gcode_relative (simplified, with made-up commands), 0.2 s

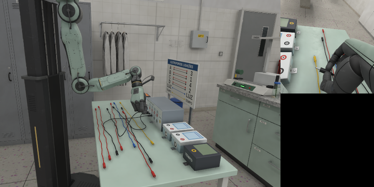R 515 16 133, 32 6 -95, -5 -100 -8, 0, tips 22 43 128, 25 66 130, 8 54 76, -13 51 67. Base. Camera 680 -1023 528, -18 95 -25, 98 20 3

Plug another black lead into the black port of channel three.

G91 G1 X-7.2 Y42.2 Z-11.2 A1.4 B0.2 C9.0 S0.1
